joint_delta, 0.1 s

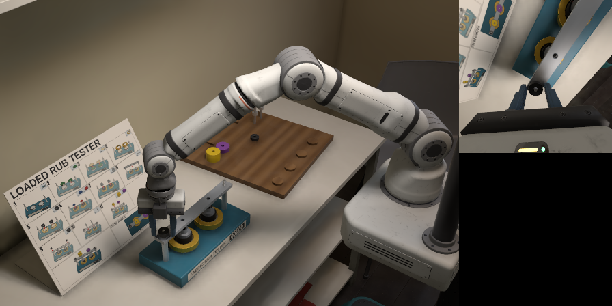R joints -47 53 75 0 52 102, 509 484 144, 1 0 -100, -82 -58 -1, 37. Torso joints 537. Base. Camera -287 1307 1203, 47 -66 -58, -81 -59 1

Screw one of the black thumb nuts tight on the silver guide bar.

R501499499502501221500 B500500500
